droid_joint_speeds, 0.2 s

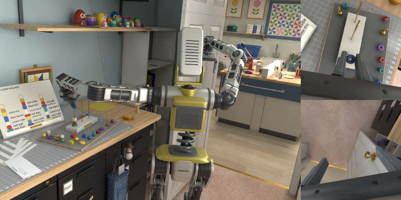R joints 144 20 -127 64 -41 102 -148, 471 -173 394, 0 0 -100, 0 100 0, 110. L joints 78 126 -80 78 -54 80 -69, 177 664 175, 48 -17 -86, -33 -94 0, 20. Torso joints 425. Base. Camera -1425 215 719, 96 -1 -29, 1 -100 7

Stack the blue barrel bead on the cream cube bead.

[-0.01, 0.00, 0.00, -0.01, 0.00, 0.00, -0.01, 0.00, 0.11, -0.02, -0.36, 0.05, 0.01, -0.26, -0.11, 1.00, 0.000, 0.000, 0.000, 0.00]
